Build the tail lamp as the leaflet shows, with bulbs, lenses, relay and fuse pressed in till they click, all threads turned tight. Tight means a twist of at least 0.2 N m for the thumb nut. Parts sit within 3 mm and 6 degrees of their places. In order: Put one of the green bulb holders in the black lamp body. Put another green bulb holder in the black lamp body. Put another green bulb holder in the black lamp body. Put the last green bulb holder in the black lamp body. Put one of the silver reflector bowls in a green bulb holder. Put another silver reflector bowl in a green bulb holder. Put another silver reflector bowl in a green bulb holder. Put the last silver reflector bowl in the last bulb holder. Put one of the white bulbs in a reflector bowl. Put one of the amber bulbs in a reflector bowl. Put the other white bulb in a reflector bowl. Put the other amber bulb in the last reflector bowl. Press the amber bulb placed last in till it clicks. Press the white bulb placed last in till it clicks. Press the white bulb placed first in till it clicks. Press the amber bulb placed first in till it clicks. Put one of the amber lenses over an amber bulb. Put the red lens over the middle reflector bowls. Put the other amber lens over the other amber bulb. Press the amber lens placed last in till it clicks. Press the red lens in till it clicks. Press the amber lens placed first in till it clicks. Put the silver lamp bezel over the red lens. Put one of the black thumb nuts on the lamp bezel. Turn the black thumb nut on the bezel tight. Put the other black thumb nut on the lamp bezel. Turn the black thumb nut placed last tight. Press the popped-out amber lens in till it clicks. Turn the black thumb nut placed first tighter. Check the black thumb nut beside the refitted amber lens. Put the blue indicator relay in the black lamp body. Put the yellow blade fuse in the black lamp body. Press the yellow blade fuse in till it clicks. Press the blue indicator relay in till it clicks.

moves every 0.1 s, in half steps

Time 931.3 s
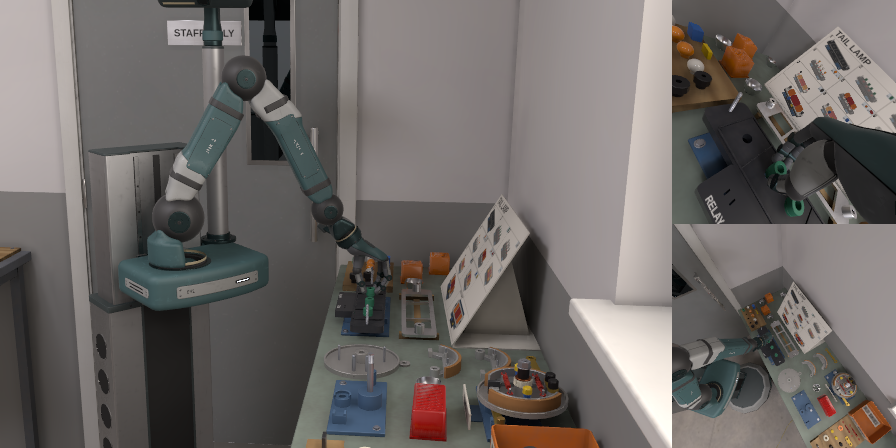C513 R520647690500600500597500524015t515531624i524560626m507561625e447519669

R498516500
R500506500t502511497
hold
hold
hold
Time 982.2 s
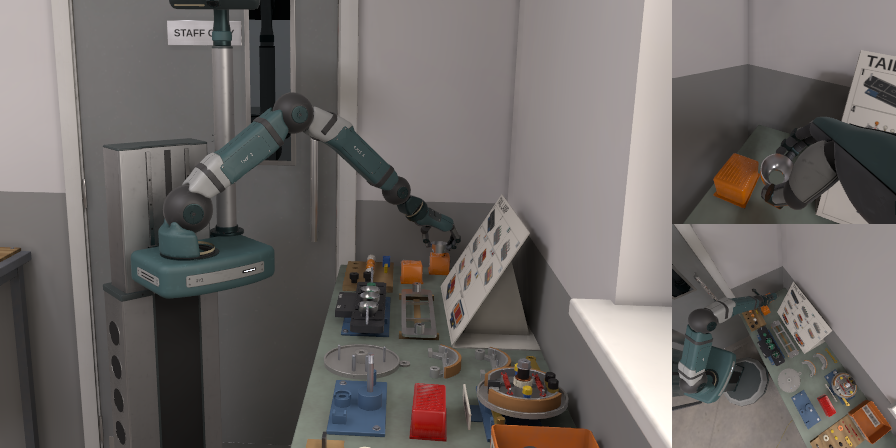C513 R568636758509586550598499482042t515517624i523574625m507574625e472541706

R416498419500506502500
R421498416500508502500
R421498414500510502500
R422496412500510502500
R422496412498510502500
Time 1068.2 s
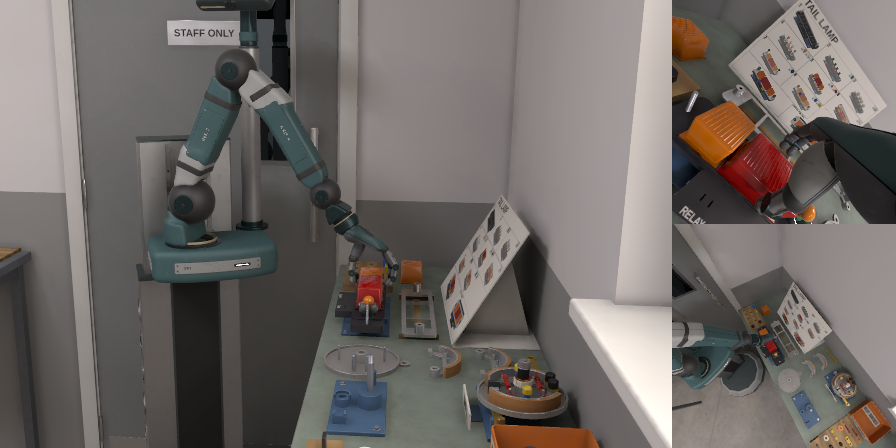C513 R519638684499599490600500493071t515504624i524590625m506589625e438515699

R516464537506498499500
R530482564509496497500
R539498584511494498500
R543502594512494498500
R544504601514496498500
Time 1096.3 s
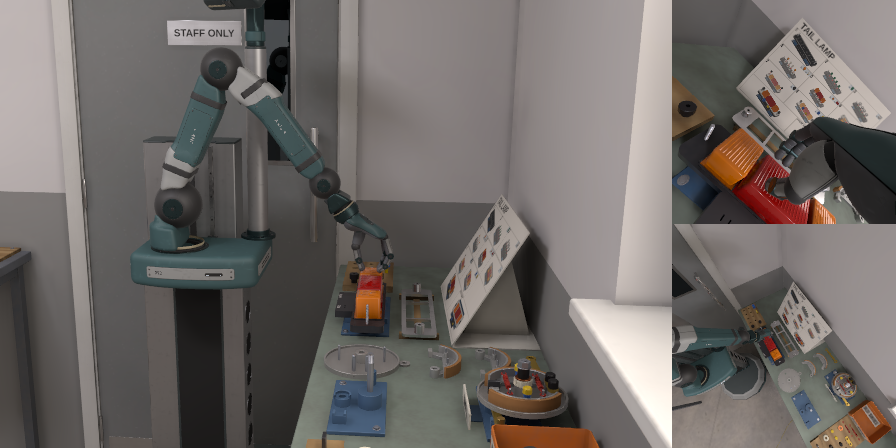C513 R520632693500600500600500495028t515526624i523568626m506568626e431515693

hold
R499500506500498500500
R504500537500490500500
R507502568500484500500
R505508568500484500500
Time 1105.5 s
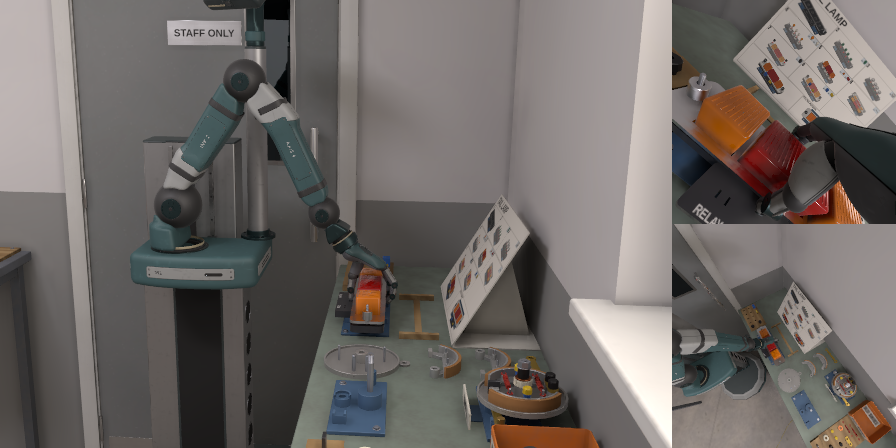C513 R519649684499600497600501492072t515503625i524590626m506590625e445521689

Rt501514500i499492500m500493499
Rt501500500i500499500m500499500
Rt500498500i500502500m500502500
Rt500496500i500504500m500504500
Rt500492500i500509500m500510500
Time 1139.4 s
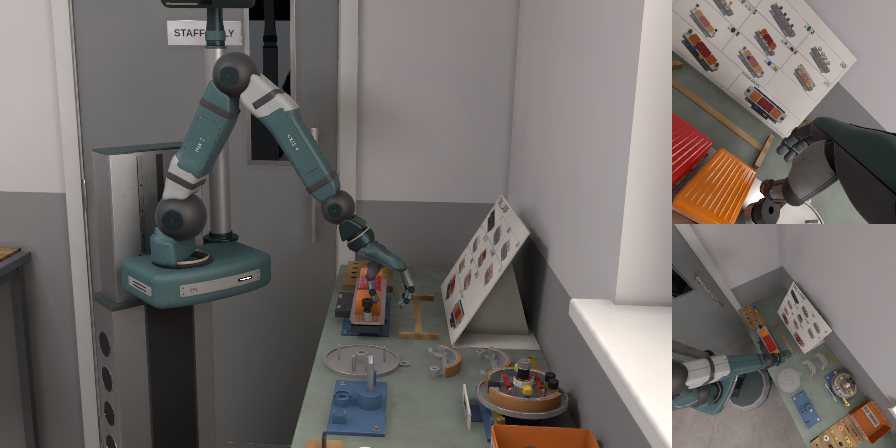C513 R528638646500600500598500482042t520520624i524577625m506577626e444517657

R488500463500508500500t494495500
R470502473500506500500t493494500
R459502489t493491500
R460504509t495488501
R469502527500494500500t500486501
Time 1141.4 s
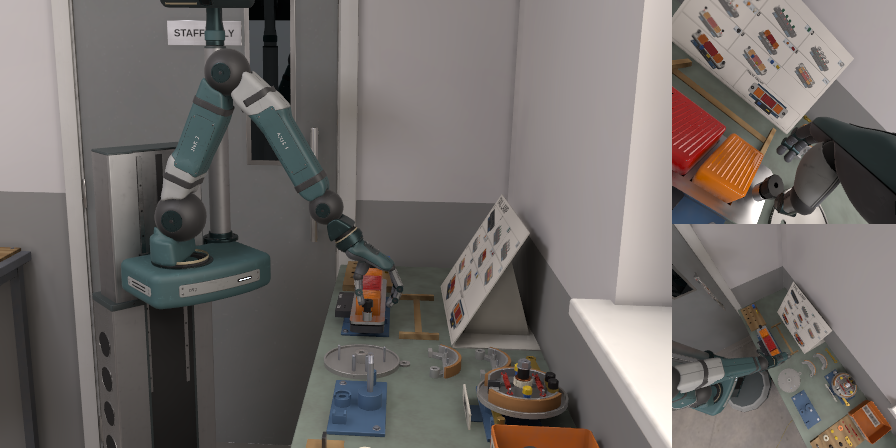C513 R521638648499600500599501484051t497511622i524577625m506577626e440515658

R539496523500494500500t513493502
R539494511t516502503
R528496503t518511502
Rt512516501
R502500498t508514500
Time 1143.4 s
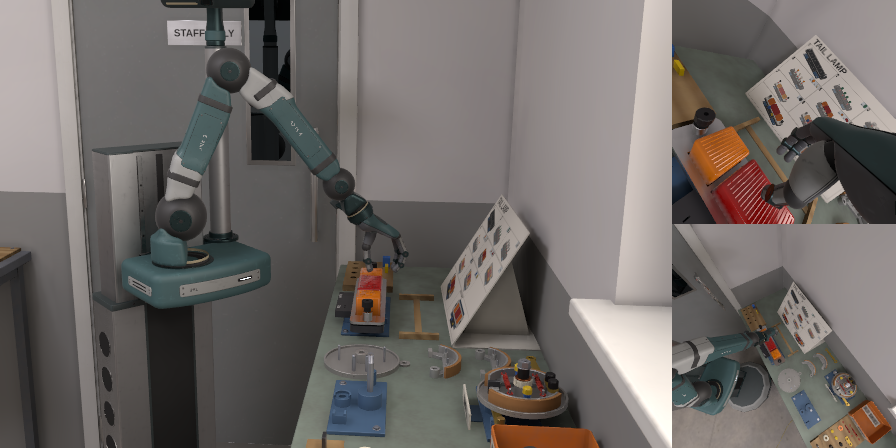C513 R526631691500600499598500521046t515517625i524577625m506577626e439515668

R497502617502474500500
R497502615502476500500
R497506605502478500500
R497514591502482500500
R497524564502488500500
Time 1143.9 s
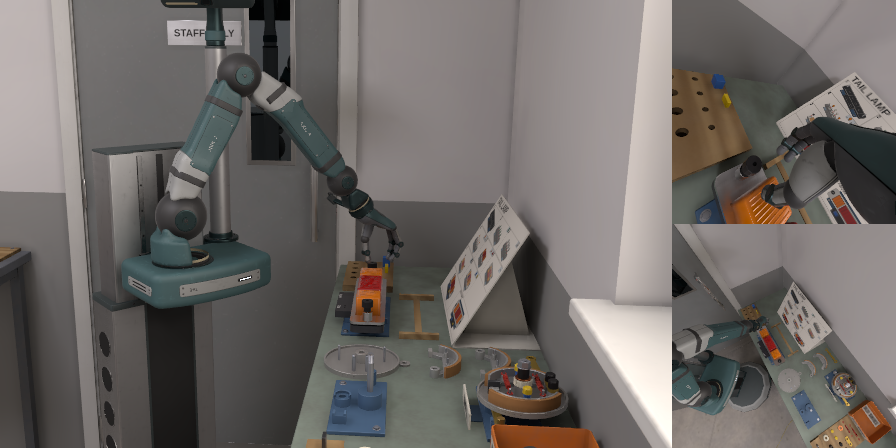C513 R526633716500600500592501539046t515517625i524577625m506577626e443517676

R498534534
R497532520500496500500
R494518523500494498500
R494504534500492498500
R497500540500492500500
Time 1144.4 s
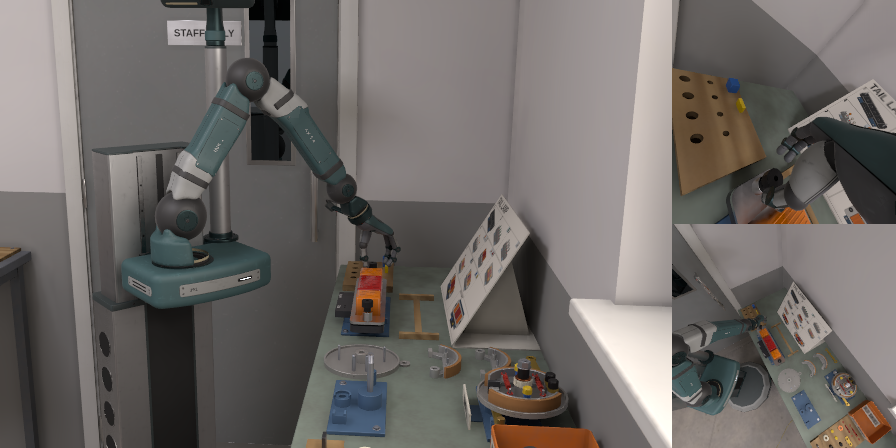C513 R525638723500600500590500544049t513513625i524577625m506577626e448520681

R508498538
R523500530t503505500
R534498514t502508499
R537498494500504498500t500509499
R530498477500506498500t497510499
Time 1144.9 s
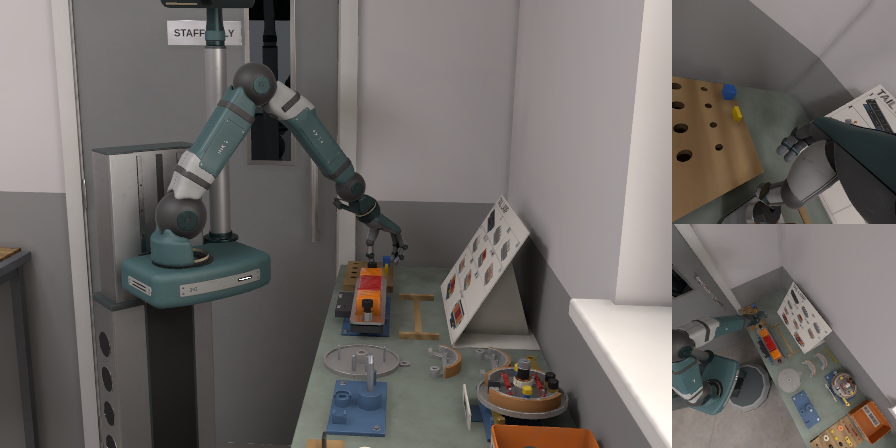C513 R531638727500600500590500544046t524516624i524577625m506577626e451523683

R516500464500508500500t492508499
R496500461500506500500t490503500
R475502469t491497500
R464502484t493492501
R461502502500496502500t496487502
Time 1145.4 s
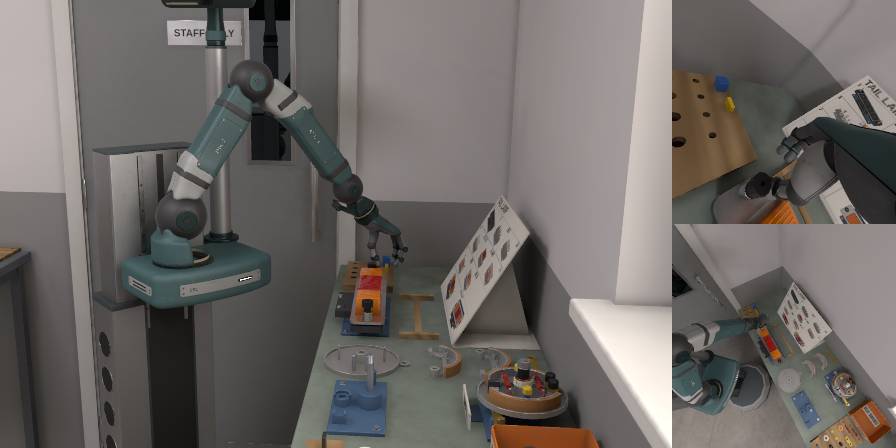C513 R529638720500600500591500541033t509529622i524577625m506577626e449521680

R466502521500492502500t500484502
R480504535500492500500t506483503
R496502538500494500500t514485503
R517500531t520494503
R532500517t522503502
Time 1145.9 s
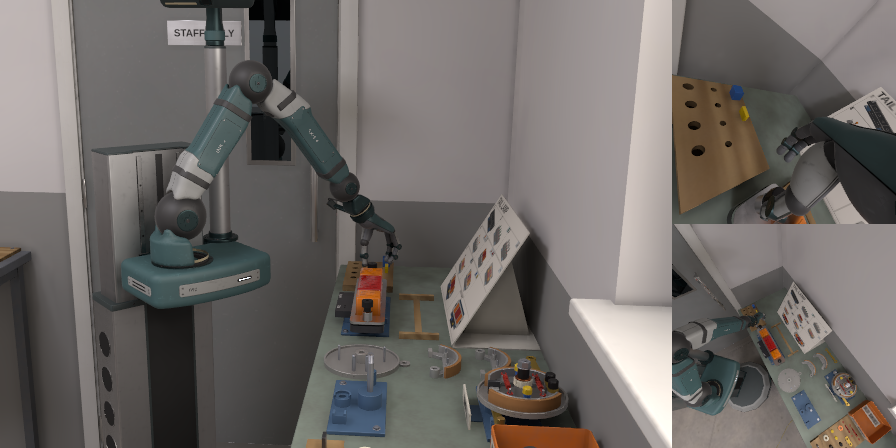C513 R527638728500600500589500546060t513502624i524577625m506577626e449522683

R539500494500506500500t515510501
R531500473500508500500t507512500
R515500460500508500500t501511500
R496500461500506500500t497509499
R481500468t490507500
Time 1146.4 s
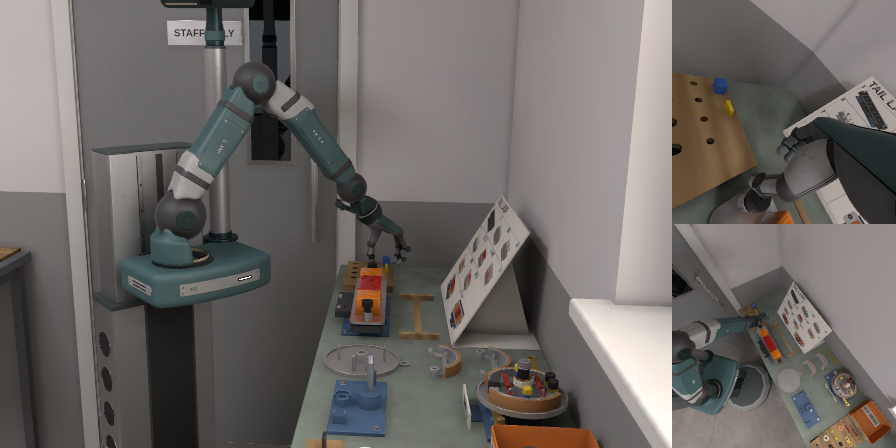C513 R531638722500600500591500540043t539520622i524577625m506577626e451522682

R467500478t484503501
R453500492500494500500t479496503
R451502502496488499500t476489504
R463502502490482500500t474480505
R478506500486478500500t474474504
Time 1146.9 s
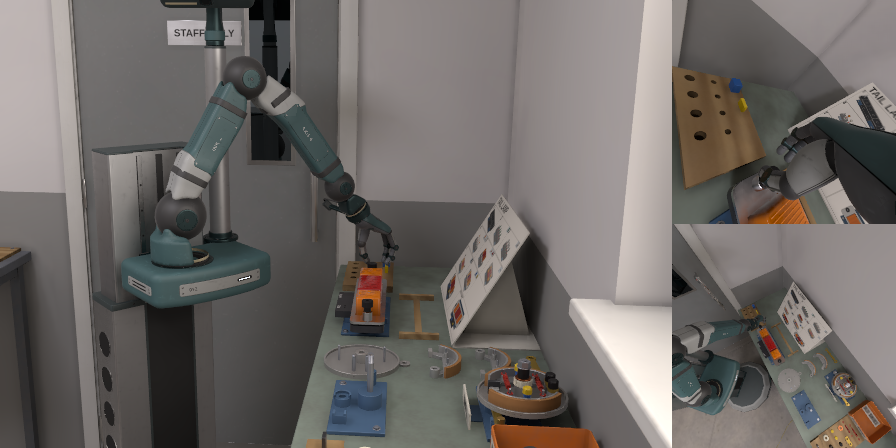C513 R523637721501600497588501547037t526525623i524577625m506577626e446519680

R490510500482474499500t475475502
R495506505482472497500t487492499
R493502505482472497500t498500500
R493502503482472497500t498502500
R496502501482472497500
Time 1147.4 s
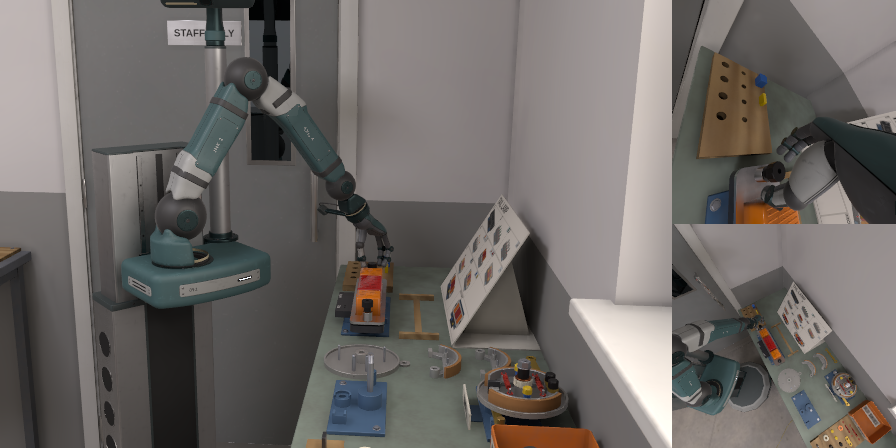C513 R523639721506598482575508566046t515516624i524577625m506577626e447520681

R495502503482472497500t497500500
R493502503482472497500
R494502501485472495500t496498500
R496504499484474497500
R496504499486476498500
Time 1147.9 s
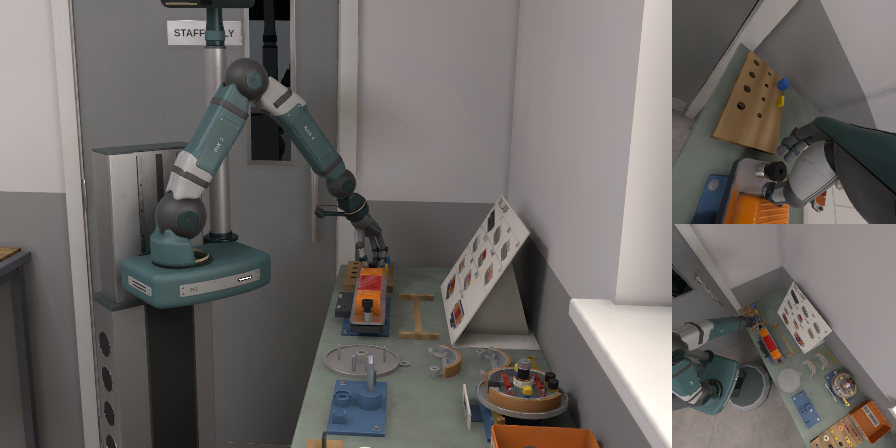C513 R522639721514594470558516580043t516520624i524577625m506577626e447520682

R498502500490482498500t495495500
R498502498494490499500t495494500
Rt495493500
Rt495492500
Rt494491500
Rt494490500
Rt498501501i500495500m500494500
Rt499502501
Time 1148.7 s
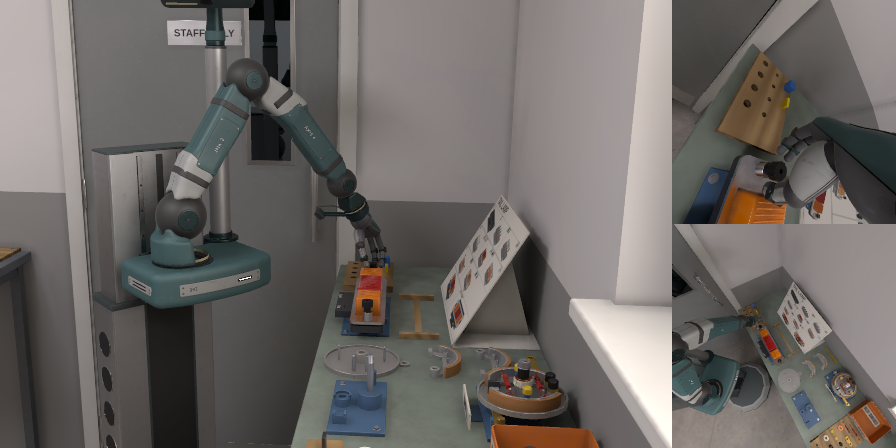C513 R522639721517593468553519583041t516520624i524576625m506576626e447520683

Rt499503500i500495500m500494499
Rt499504500i500495500m500494500
R498500502t499504500i500495500m500495500
Ri500495500m500495500
R498500502t500504500i500495500m500494500
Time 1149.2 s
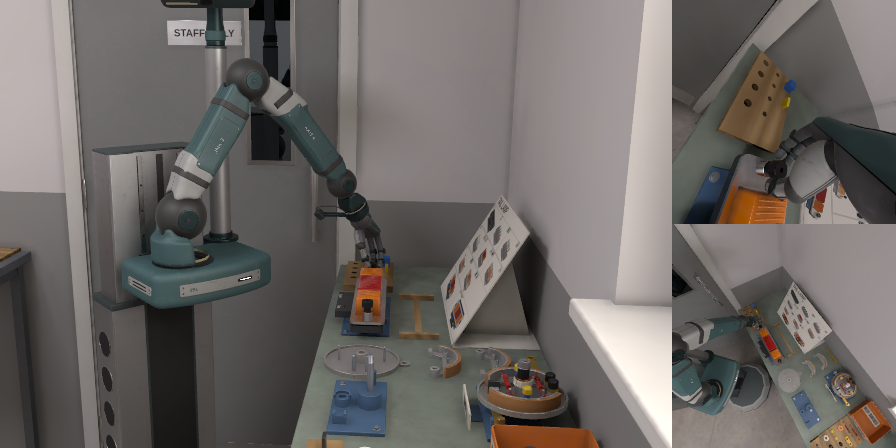C513 R522639721517593468553519583026t515526624i524568625m506567626e447520683

Rt500504500i500495500m500495500
Rt500502500i500495500m500495500
Rt500499500i500495500m501500500
Rt500506498i499498499m500497498
Rt501517495i499494497m500492496
Rt503526491i498490496m499488494
Rt502523493m500489496
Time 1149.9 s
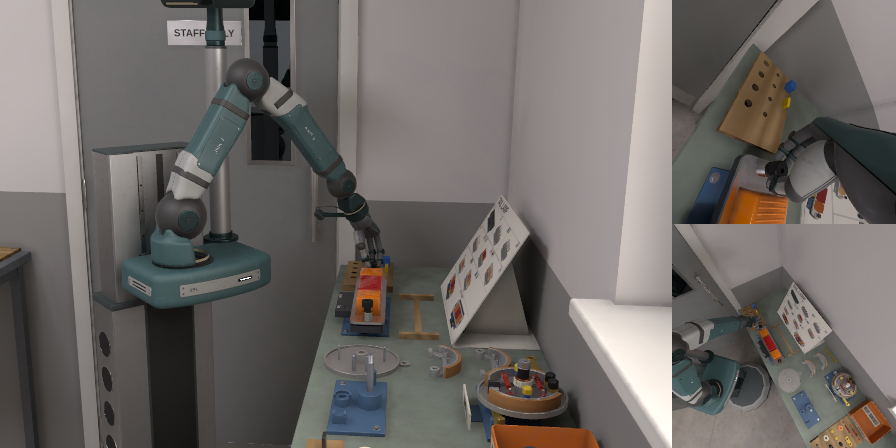C513 R522640721517593468553519583019t515529624i524563625m506562625e447520683

R500498500506512503500
R502498498517536509500t502524492i498489497m500488496
R505498497526552514500t503525491m499487495
R505498497528560515500m499487494
R505498495530560515500
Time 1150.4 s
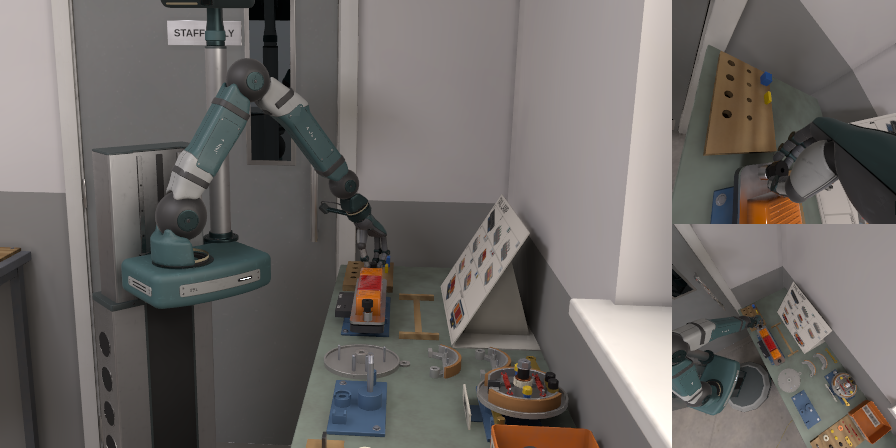C513 R522640721498599483578512561018t513530624i524562625m506562625e448520682

R503498494530560513500
R503498494530560513500
R503500492530560515500
R503500492530560515500
R501502492530560513500
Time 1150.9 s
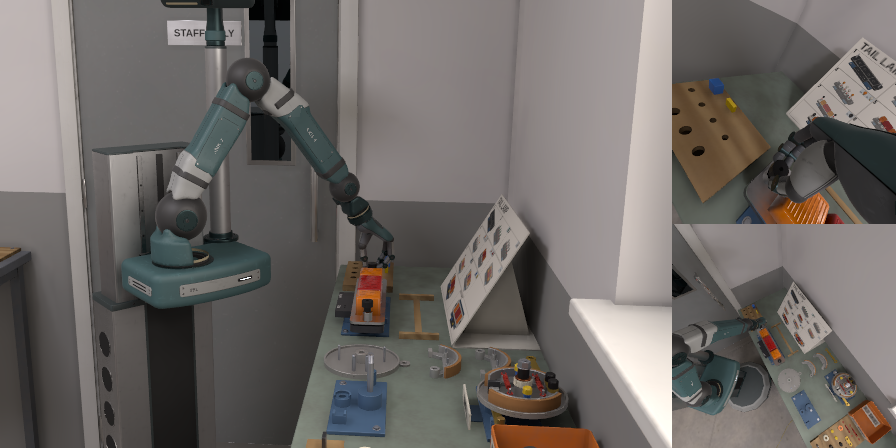C513 R522639721485598515598513516018t513530624i523561625m506563625e448520680

R501502494525546510500
R500500498511524506500t507525491
R500500500
hold
hold
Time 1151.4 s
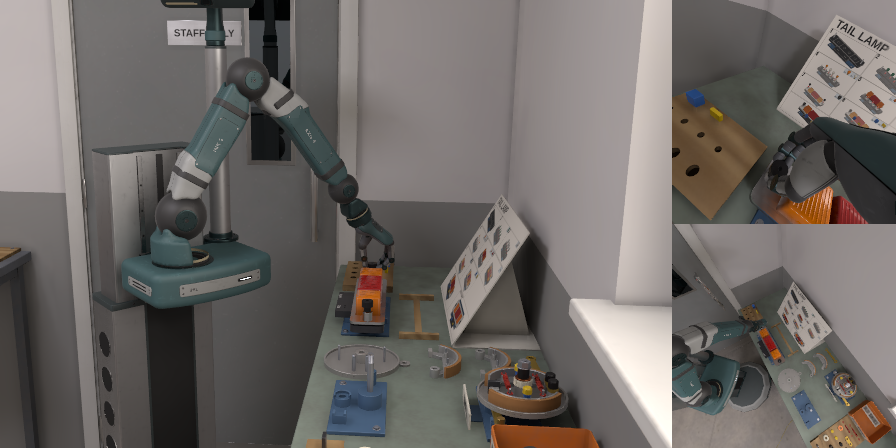C513 R522639720484596525599516501018t514529624i523561625m506562624e448520679

hold
hold
R497500504
Rm499489496
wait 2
Rt503513496i499495498m500494498
R498500502500500500500t500499500i500499500m501500500
R498500502498494500500t500498500i500502500m501502500
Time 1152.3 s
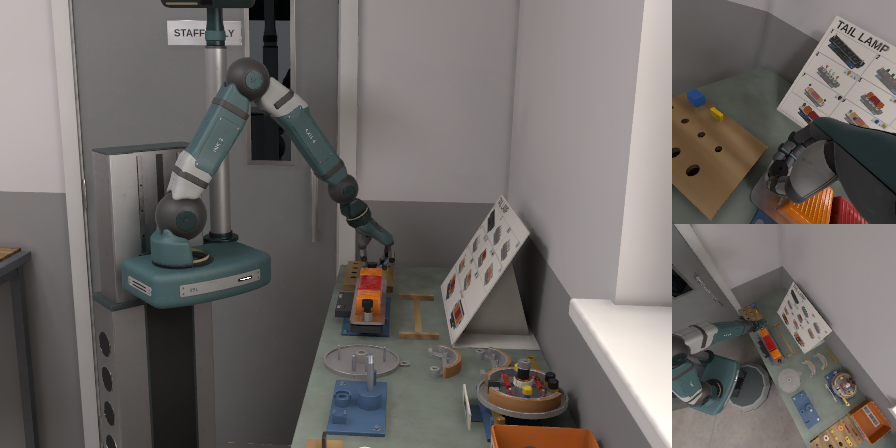C513 R522639720485596524599515502020t514528624i524562625m506563624e448520679

R498500502492484497500t500496500i500504500m500504500
R497500506481464493500t501495500i500507500m500506500
R499500508472444487500i500507500m500507501
R498500510466432484500t501498500i500504500
R496500510466430484500m501501501
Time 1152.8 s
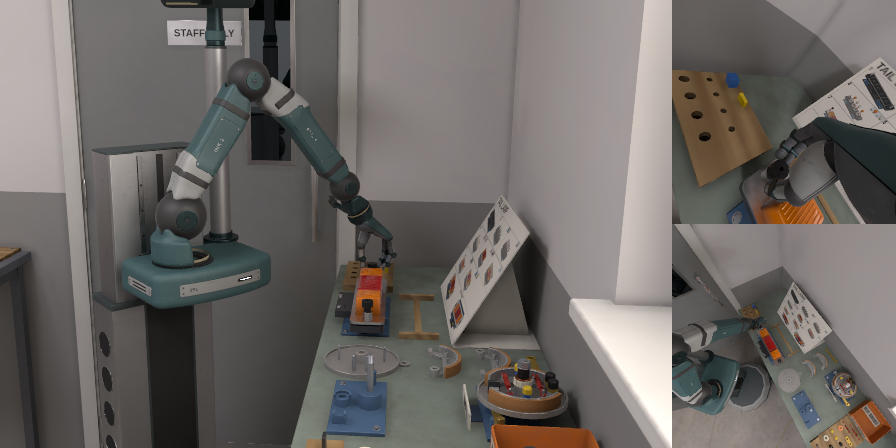C513 R522640721490599497591511541033t515523624i524570625m506571625e448520681

R494498509466430484500
R495500507466430482500
R493502507466430482500
R491502507468434485500
R493500503479458490500
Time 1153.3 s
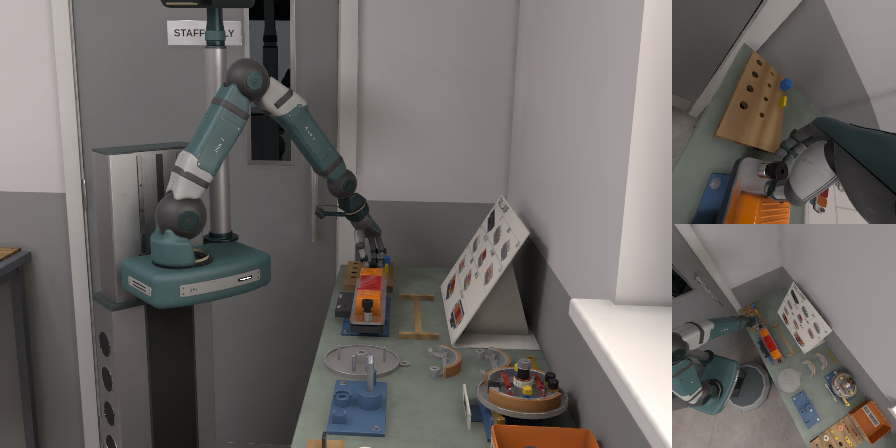C513 R522640721515594469555518582032t515523624i524570625m507570625e447520683

R498500502
hold
R500500500500500500500
hold
hold
R500500500
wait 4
Rt500505500i500496500m500495500
hold
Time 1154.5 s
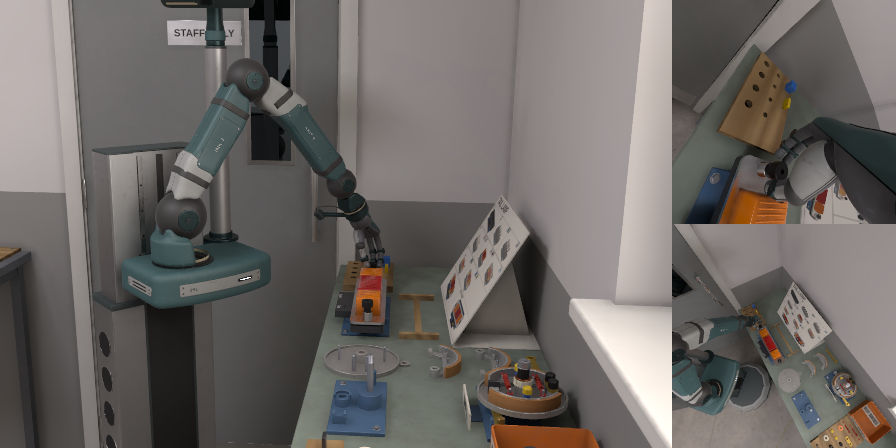C513 R522640721517593468552519583031t515524624i524569625m507569625e447520683

R500500498i500496500m500495500
Rt500499500i500495500m500495500
Rm500495500
Ri500495500m500499500
Rt500504499i500498499m499497498
Rt501515497i499494498m499493497
Rt502523493i498490496m499489495
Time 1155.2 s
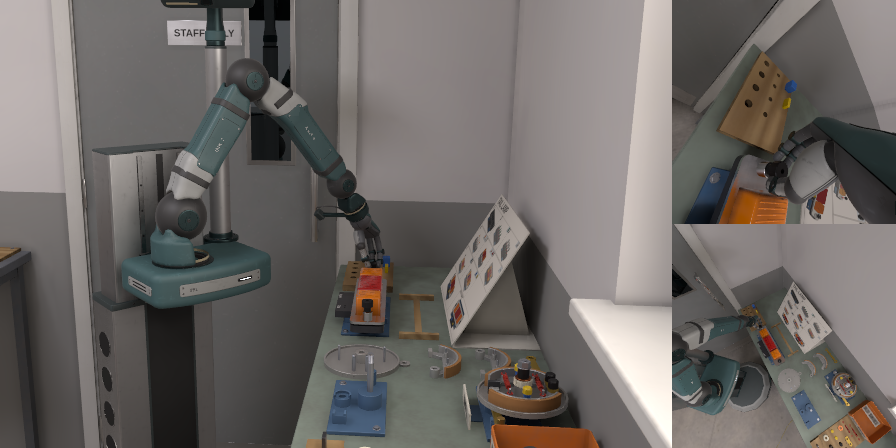C513 R522640721517593468552519583019t515529624i524563625m506562625e447520683

Rt502518495i498492497m500491496
R500498500508512503500i499491497m500491496
R502498498517536509500m500491497
R505498497526552513500t502518495m499490497
R505498497528560515500t503521494i498491498m499489496
R505498495530560515500t505523492i498491497m499487495
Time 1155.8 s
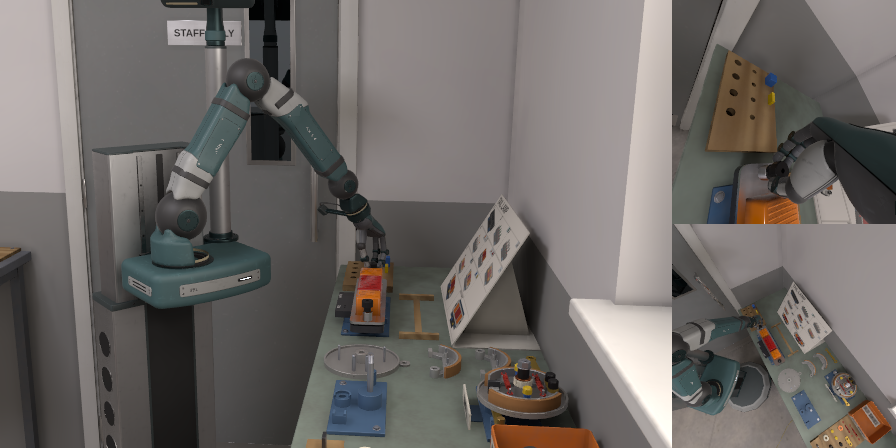C513 R522640721501598480575513565018t512529624i524561624m506563625e448520682

R503498494530560515500t506524492i498491497m500486494
R503500494530560513500
R503500492530560515500t508524492
R501500492530560515500
R501502492530560513500
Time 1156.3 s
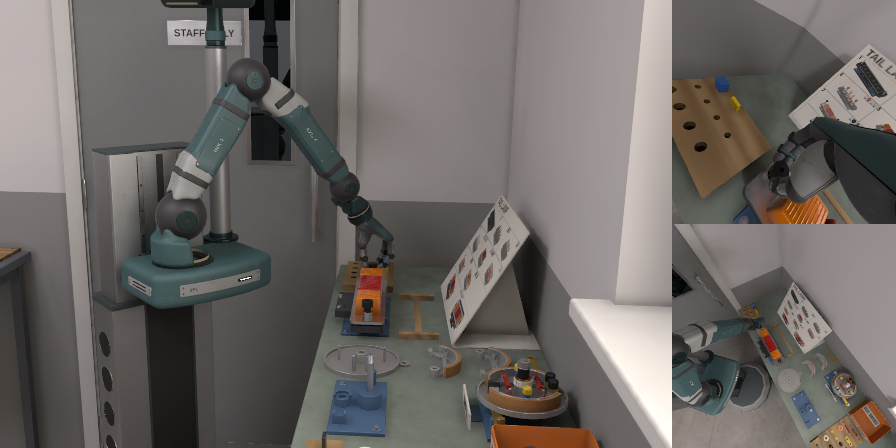C513 R522639721485598511597512521018t511529624i524560625m507563625e448520680

R499502494525546510500
R498502498511524506500
Rt509525491
R498502500
hold
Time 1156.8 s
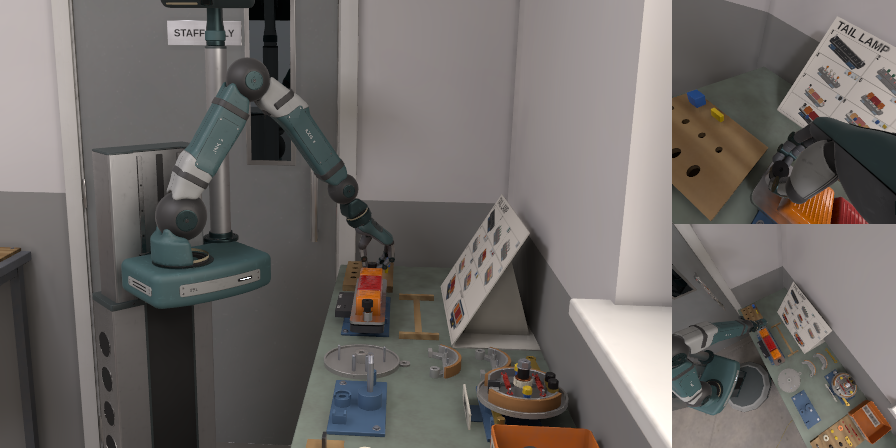C513 R522639721485596525599515502018t512529624i524560625m507563625e448520680

Rt505513497i499496499m499493498
R498500500t499500500i500499500m500499500
R498500500500498500500t500498500i500502500m500502500
R498502500496492499500t500496500i500504500m500504500
R498500502487476496500t501495500i500507500m500506500
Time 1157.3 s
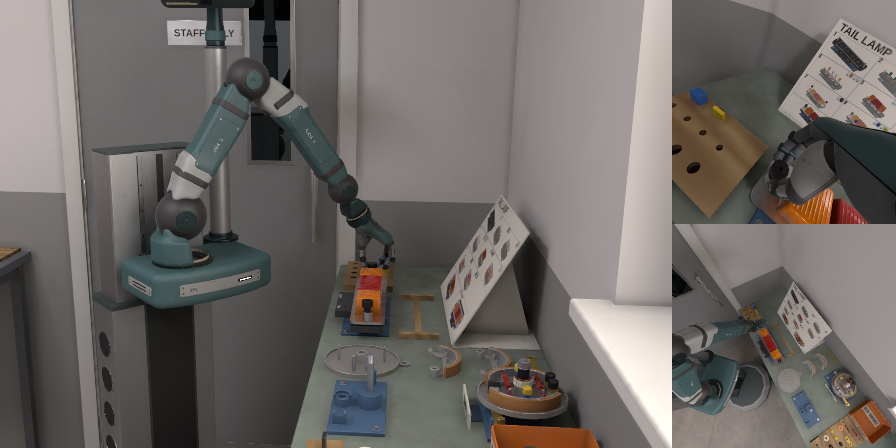C513 R522640720484596522599515506024t511526624i524563625m507566625e448520680

R497500506475452490500t502496500i499508500m500506500
R499498508468436485500t503498500i499507500m499503500
R499498508466432484500t503500500i500503500
R496500510466430484500
R494500509466430484500i500499500
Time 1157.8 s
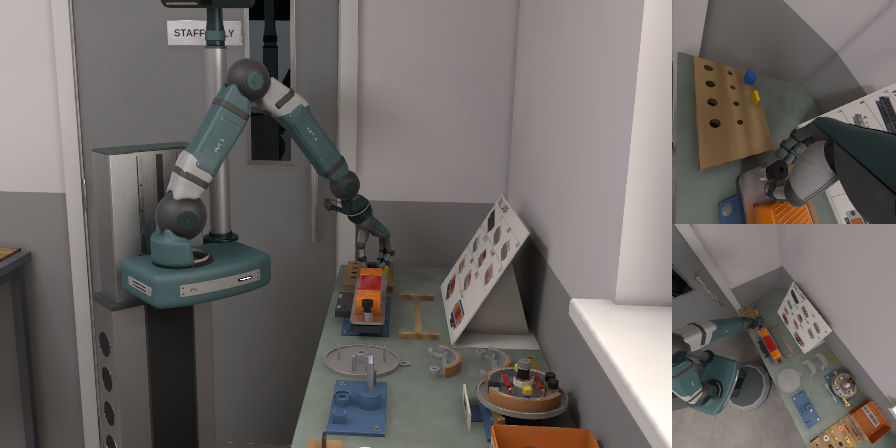C513 R522640721496599486582511556032t515523624i524570625m506570625e448520681

R493500507466430482500
R491502507466430482500
R493502505474444486500
R498500502487472494500
hold
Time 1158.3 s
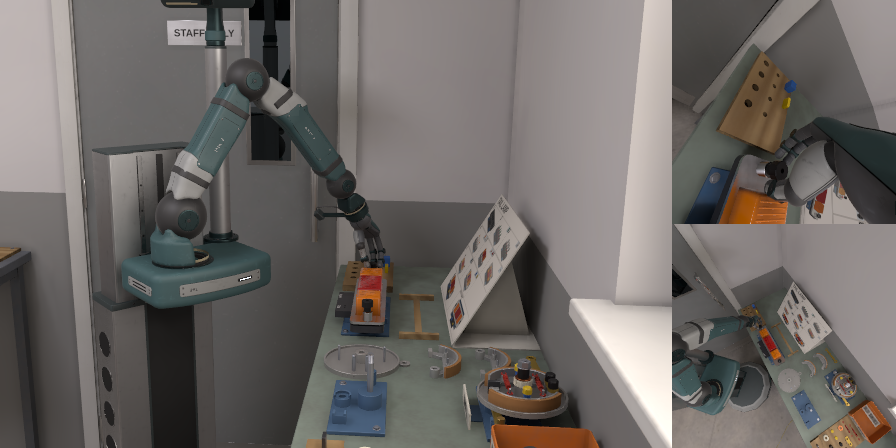C513 R522640721517593468552519583032t515523624i524570625m506570625e447520683

hold
R498500500500500500500
hold
R500500500
Rt500504500i500496500m500496500
hold
Rt500504500i500496500m500496500
Rt500504500i500496500m500496500
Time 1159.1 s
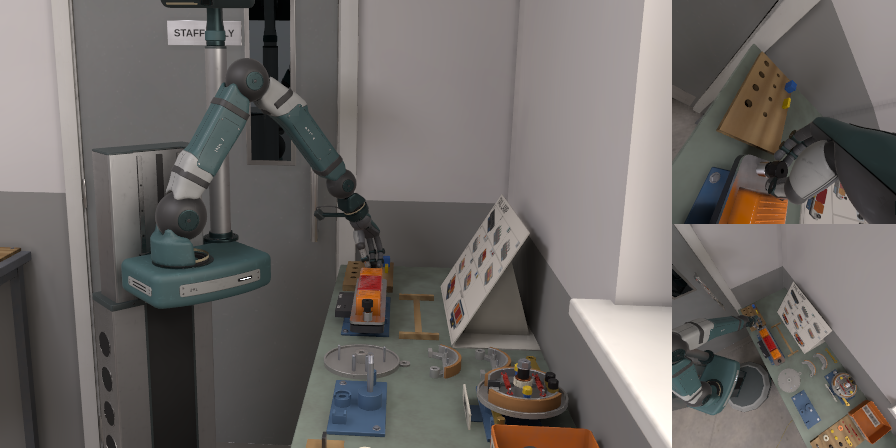C513 R522640721517593468552519583025t515526624i524566625m506567625e447520683

Rt500499500i500496500m500496500
Ri500496500m500496500
Rt500501500i501500500m501500500
Rt501511498i499496499m500496499
Rt502521494i498492497m500492496
Rt502526491i498488496m499488495
R500500500506512503500i498488496
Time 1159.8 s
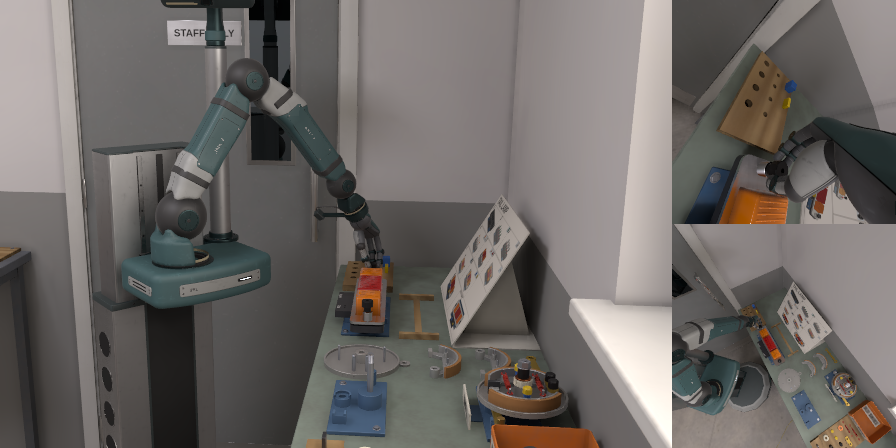C513 R522640721517593468553519583019t516529624i524563625m506563625e447520683

R502498498517536509500i498487496m499488495
R505498497526554514500
R505498497528560515500
R505498495528560515500t506524491i499489496
R505498493530560513500
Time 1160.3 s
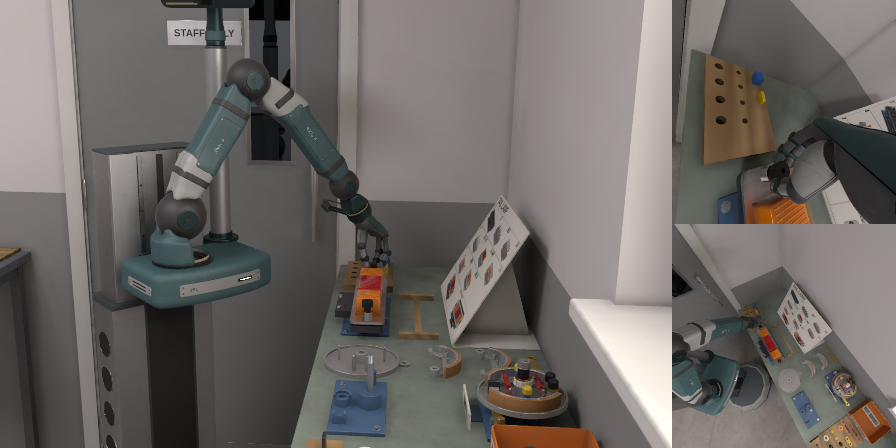C513 R522640721494599489584511553017t509530623i524560625m506563625e448520682

R505498493530560513500t510524492i499491497
R503500492530560513500
R504500490528558515500
R502502490528558515500t512524492i498492497m499487495
R501502492523546510500
